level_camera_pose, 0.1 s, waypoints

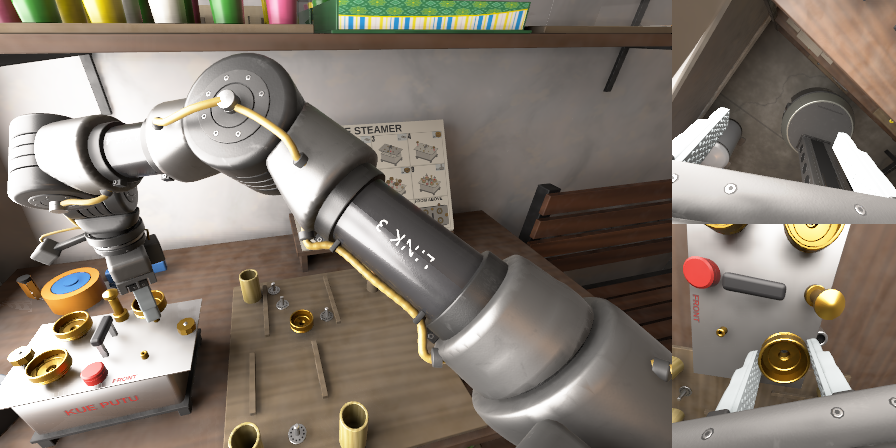R -313 384 372, 0 100 0, -61 0 79, 48. L -502 261 -57, 0 100 0, 76 0 65, 110. Base. Head -34 32. Camera 542, 0 53 85, 100 0 0
R422596343500600500439500579048 L375565236500600500576500565110 B500500500 E500500

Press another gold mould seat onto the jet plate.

R422596343500600501439499579038 L375565236500600500577500564110 E503501
